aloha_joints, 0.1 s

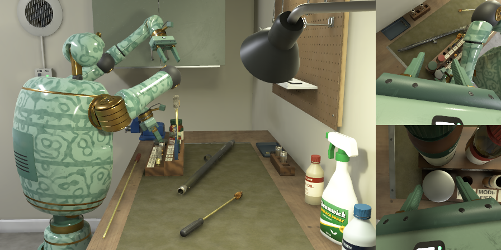R joints 120 -4 -116 94 -120 93 -82, 489 20 955, 39 -24 -89, -49 -87 2, 75. L joints 124 6 -63 40 -105 125 90, 546 -5 1321, -7 -66 -75, -99 14 -2, 61. Torso joints 287. Base. Camera -645 -1377 1397, 67 71 -20, 73 -69 -1
[2.157, 0.109, -1.095, 0.699, -1.836, 2.184, 1.578, 0.55, 2.102, -0.078, -2.027, 1.639, -2.097, 1.623, -1.434, 0.68, 0.287, 0.000, 0.000, 0.000]

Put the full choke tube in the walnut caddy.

[2.157, 0.110, -1.095, 0.701, -1.836, 2.183, 1.579, 0.55, 2.124, -0.083, -2.011, 1.645, -2.081, 1.639, -1.442, 0.75, 0.287, 0.000, 0.000, 0.001]
